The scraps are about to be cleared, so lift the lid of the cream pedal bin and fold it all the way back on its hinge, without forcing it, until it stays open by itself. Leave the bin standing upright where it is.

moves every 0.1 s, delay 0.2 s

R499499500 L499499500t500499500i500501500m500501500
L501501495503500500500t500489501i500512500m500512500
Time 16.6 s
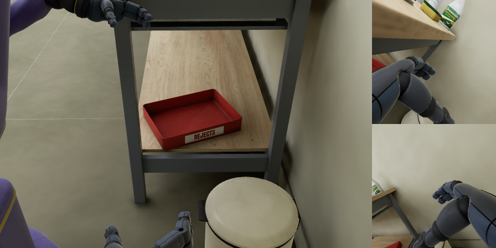C535 R487601335511527596598480494083t517489604i526592607m507592607e398574261 L466583478563525427429481432082t517511604i526408607m507408607e351597490

L505504488508501499500
L509507481512502499500i500511500m500511500
L512510477515503499500t500494500i500504500m500504500
L513512475517503498500t500497500i500501500m500501500
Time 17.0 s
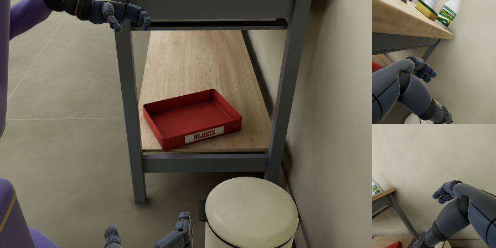C535 R487601335511527596598480494083t517489604i526592607m507592607e398574261 L468585473562532429428489432065t517501605i526420607m507420607e354600488

L513514475517503498500t500488501i500507500m500504500
R499498500 L513515475517503499500t500498500i500501500m500500499
L513515476518503499500t500488500i500508500m500504500
L513516477518503498500t500503500i500500499m500500499
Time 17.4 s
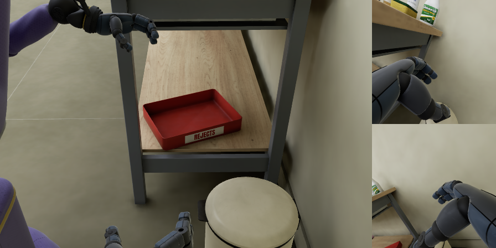C535 R487601335511527596598480494083t517489604i526592607m507592607e398574261 L474592462560548436425508435054t517493606i526424607m507424607e361605483

L513517478517503498500t500504500i500500499m500500499
L513518479517503499500i500498500m500498500
L513519479517503499500
L513520480517503498500
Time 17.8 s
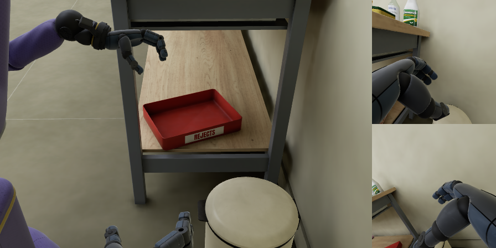C535 R487601335511527596598480494083t517489604i526592607m507592607e398574261 L480600452559563449422526443055t517495606i526424606m507424606e367609476

L513521481517503498500
L513522482517503499500
L513523482517503499500e515503495
L513524483517503499500e516502499
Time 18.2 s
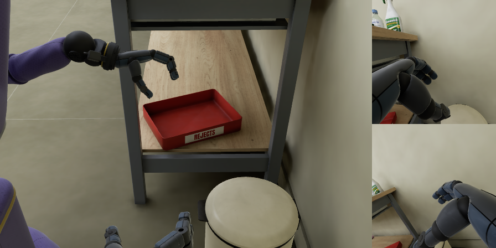C535 R487601335511527596598480494083t517489604i526592607m507592607e398574261 L486610443559573464421542456057t517496606i526423606m507423606e372611469

L513524485517503498500e517501500
L513526485517503498500e517501497
L513527485517503499500e518501497
L513528486517503499500e519501495
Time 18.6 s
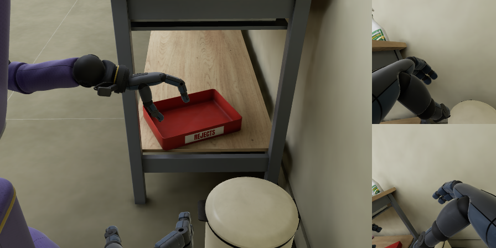C535 R487601335511527596598480494083t517489604i526592607m507592607e398574260 L492622436559578481420554472057t517496606i526423606m507423606e379612469

L513528487517503498500e520501496
L511526488515502498500e520500499
L509521492512502499500e519498501
L505513496508501500500e514498501
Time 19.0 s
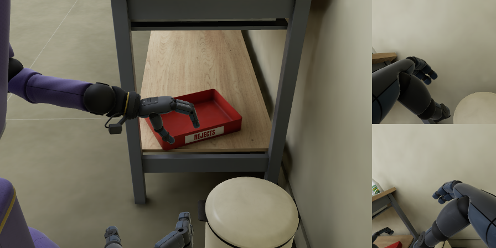C535 R487601335511527596598480494083t517489604i526592607m507592607e398574260 L498634430561579499421560490057t517496606i526423606m507423606e387612467

hold
L500500500
hold
hold
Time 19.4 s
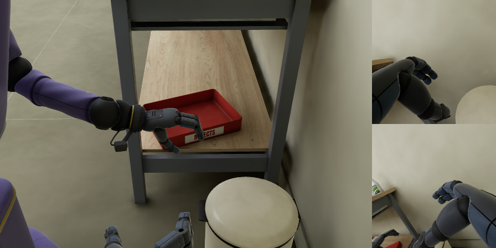C535 R487601335511527596598480494083t517489604i526592607m507592607e398574261 L500638429561579504421561495057t517496606i526423606m507423606e390612468

hold
hold
L499497501
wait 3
R499501501 L499502501
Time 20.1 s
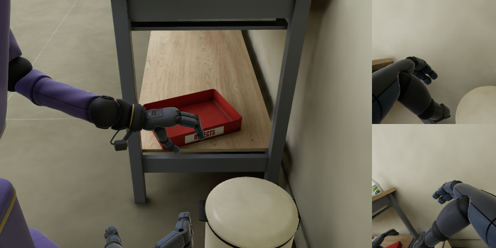C535 R487601335511527596598480494083t517489604i526592607m507592607e398574261 L500637429561579504421561495057t517496606i526423606m507423606e390612468

R499507501e504505499 L499508501e501508500
R499515500e506510497 L499515500e502516501
R500521500500500501500e507516497 L499521500e502521501
R500524500e506519498 L499524500500500500500e502522499
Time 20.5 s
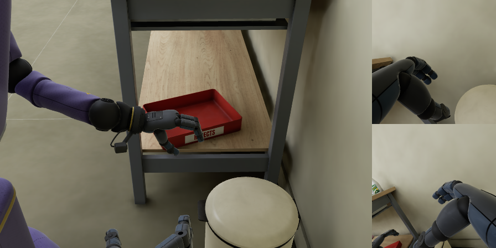C535 R487605335511527596598481494083t517489604i526592607m507592607e399577260 L499642429561579504421561495057t517496606i526423606m507423606e390615468

R499524501e506520498 L499524501e502522499
R499522501e505519498 L500522500e502522499
R499519500e504519498 L500520500e502521500
R499518500e504518498 L499518500e502521501
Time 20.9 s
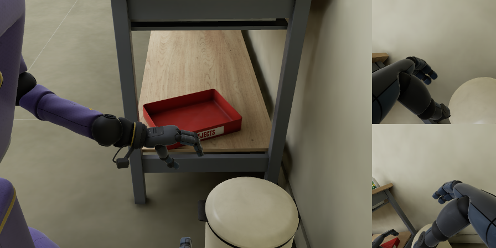C535 R487616335511527596598481494083t517489604i526592607m507592607e401585259 L499653429560580504421561495057t517496606i526423606m507423606e390624468

R499518501e504518497 L499517501e502521501
R499518501e505518498 L499519500e502521501
R499517500e504517497 L500518501e502521501
R499517500e504517497 L500517500e502521501
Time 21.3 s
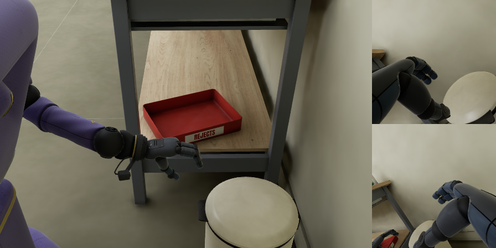C535 R487625335511527596598481494083t517489604i526592607m507592607e402593258 L499662429560580504421561495057t517496606i526423606m507423606e390634468

R499518500e504518498 L500518500e502521500
R498516501e504517497 L500515500e502520501
R498509501500500499500e504513496 L500509501500501499500e502519503
Re503506497 Le502511502
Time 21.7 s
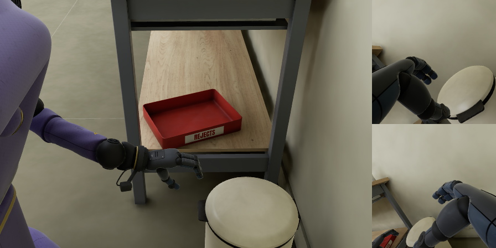C535 R487633335511527596598481494083t517489604i526592607m507592607e403600256 L499670429561580504421561495057t517496606i526423606m507423606e391643469

hold
L499498500
hold
hold
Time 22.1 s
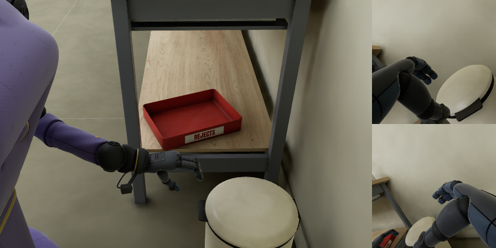C535 R487634335511527596598480494083t517489604i526592607m507592607e404601255 L500670429561579503421561495057t517496606i526423606m507423606e390645469

R499499500 L501510499501499498500
L503521498501499496500e506502494
L506529497500500494500e513502498
L511532498500500492500e520502496
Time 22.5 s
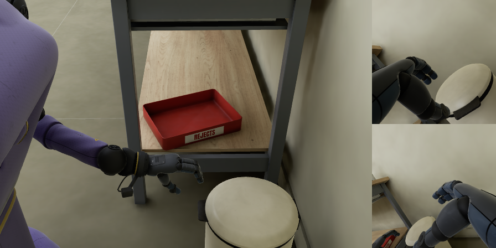C535 R487634335511527596598481494083t517489604i526592607m507592607e404601255 L500675429563577505423564495057t517496606i526423606m507423606e391646467

L515533497500500490500e532501498
L519528498500500489500e541499499
L520518500500500492500e536498496
L517510500500500496500
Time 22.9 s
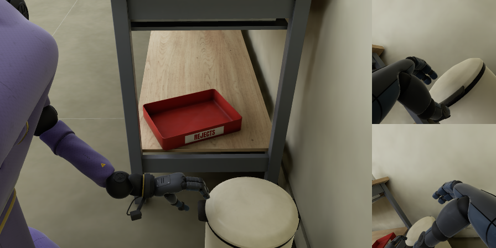C535 R487634335511527596598481494083t517489604i526592607m507592607e404601255 L507689427574567505433574496057t517496606i526423606m507423606e403646467

L513505501
L510501501
L505493501500500500500
L501485501
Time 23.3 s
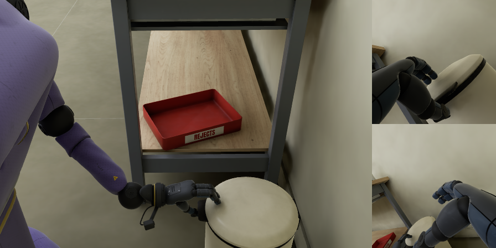C535 R487634335511527596598481494083t517489604i526592607m507592607e404601255 L514692427576564505436576496057t517496606i526423606m507423606e412645465

L500474500
L502464500t500499500
L506455500
L510451500500500501500t500498500e497500501
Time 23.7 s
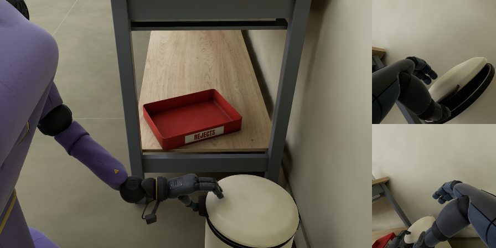C535 R487634335511527596598481494083t517489604i526592607m507592607e404601255 L514682427576565505436576496058t517497606i526423606m507423606e408646466

L515450500500500502500e507499502
L519450500e516497502
L524451500500500501500t500498500e525495502
L528452500499500502500e533493502
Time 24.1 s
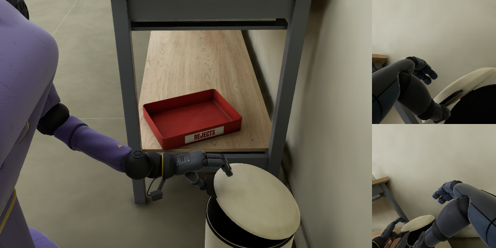C535 R487634335511527596598481494083t517489604i526592607m507592607e404601255 L521661428575566505434575496058t517497606i526423606m507423606e409645467

L532457500t500497500e538491501
L535459500500500501500e541487499
L537463500500500502500e545482501
L540467500e546479499
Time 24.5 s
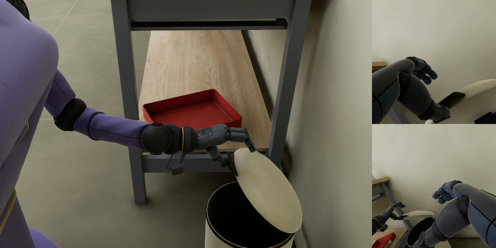C535 R487634335511527596598481494083t517489604i526592607m507592607e404601255 L535642427573568505432574496057t516496605i526423606m507423606e425641468

L542471501499500501500e544477495
L542475500499500501500
L542479500500500502500t501498500
L541483501
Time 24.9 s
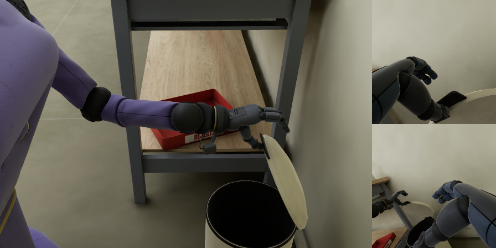C535 R487634335511527596598481494083t517489604i526592607m507592607e404601255 L553630427572569505431572496057t516496605i526423606m507423606e443632466

L538487501499500501500
L534491501
L530494501
L525496500
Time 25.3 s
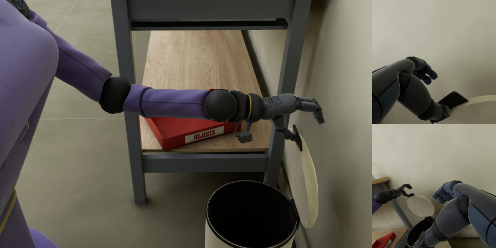C535 R487634335511527596598481494083t517489604i526592607m507592607e404601255 L570625427570571505429570495056t517495605i526423606m507423606e456621460

L519497500t500500501
L514498501t500501500
L510498501
L506498501
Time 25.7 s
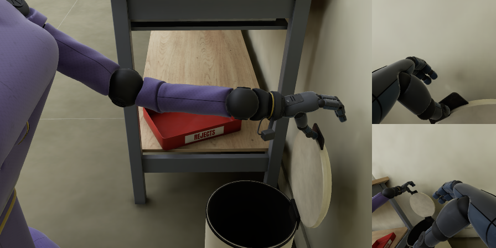C535 R487634335511527596598481494083t517489604i526592607m507592607e404601255 L580624427570571505429571496056t517495606i526423606m507423606e463613454

L502498500
hold
hold
hold
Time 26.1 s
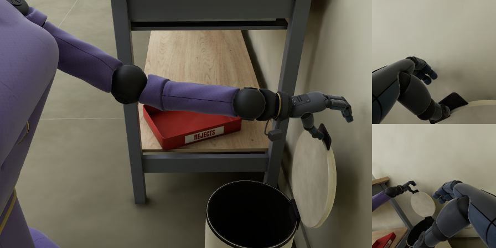C535 R487634335511527596598481494083t517489604i526592607m507592607e404601255 L582624427570571505429571496057t517496605i526423606m507423606e464611452

hold
hold
L498498503
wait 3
L499497500
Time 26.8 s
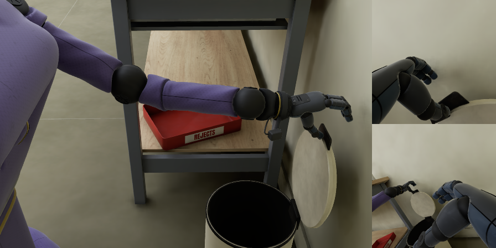C535 R487634335511527596598481494083t517489604i526592607m507592607e404601255 L582624427570571505429571496057t517496605i526423606m507423606e464611453

L501498500
L503498501
L503498501
L498498501
hold
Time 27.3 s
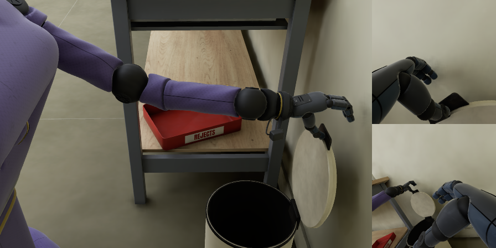C535 R487634335511527596598481494083t517489604i526592607m507592607e404601255 L583624427570571505429571496058t517497605i526423606m507423606e465609451

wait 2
Lt500498501
hold
L497497501t500501501i500497500m500497500
L488496499500500501500t500514498i500485500m500485500
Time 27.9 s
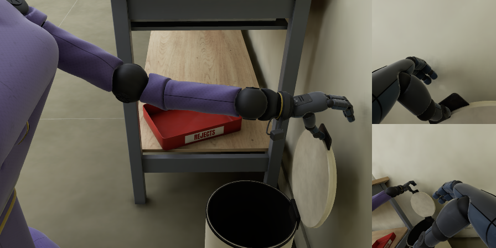C535 R487634335511527596598481494083t517489604i526592607m507592607e404601255 L583624427570571505429570496058t517497606i526423606m507423606e465609452

L475493496500501503500t501517497
L463491491500502504500t500512498
L457490486499503505500
L455489483499504506500e484517516
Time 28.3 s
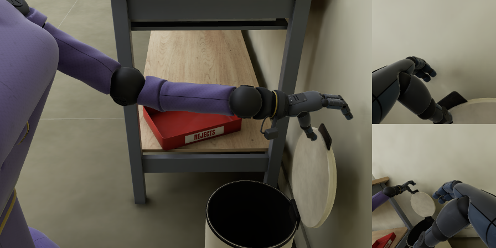C535 R487634335511527596598481494083t517489604i526592607m507592607e404601255 L576623426568573504427568496082t517510604i526410607m507410607e459617457

L454488479500504506500t500499500e490508518
L460490480500503506500e496501516
L468492482499502505500e500498511
L481494489e502498505
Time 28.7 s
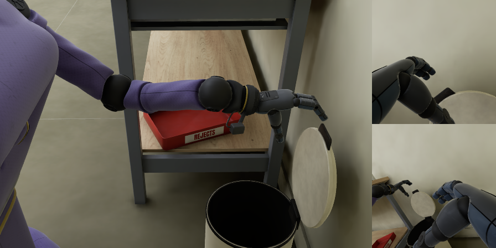C535 R487634335511527596598481494083t517489604i526592607m507592607e404601255 L556619417562579500421562500082t517511604i526408606m507408606e454622465

hold
L499498500
hold
hold
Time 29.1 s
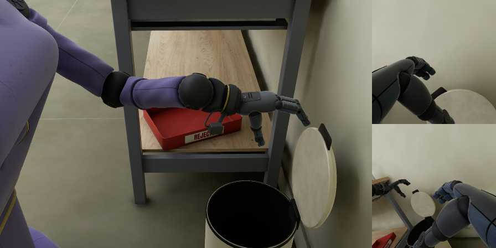C535 R487634335511527596598481494083t517489604i526592607m507592607e404601255 L550618414559581499419559500082t517511604i526408606m507408606e454622466

L499498501
hold
hold
hold
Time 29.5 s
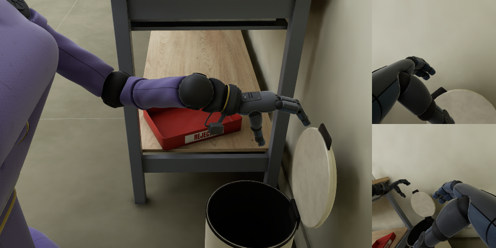C535 R487634335511527596598481494083t517489604i526592607m507592607e404601255 L550618414559581499419559500082t517511604i526408606m507408606e454622466

hold
hold
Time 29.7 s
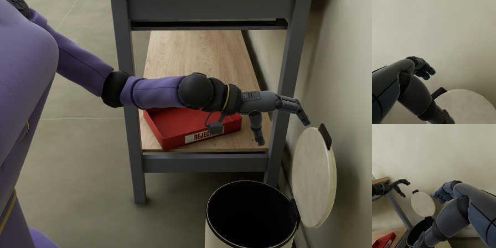C535 R487634335511527596598481494083t517489604i526592607m507592607e404601255 L550618414559581499419559500082t517511604i526408606m507408606e454622466

hold
hold
hold
hold
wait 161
done
